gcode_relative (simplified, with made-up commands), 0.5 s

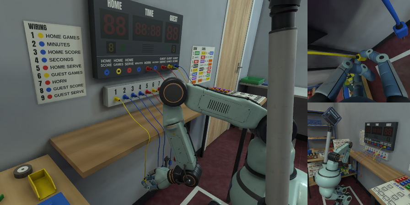R 367 225 642, 83 20 -52, -49 -17 -86, 21, tips 0 28 101, 14 5 146, -13 4 146. Base. Camera -92 719 1262, 62 -72 -32, -74 -67 5

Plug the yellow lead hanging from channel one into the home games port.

G91 G1 X-11.7 Y-0.8 Z17.9 A0.1 B0.7 C-1.5 S5.9
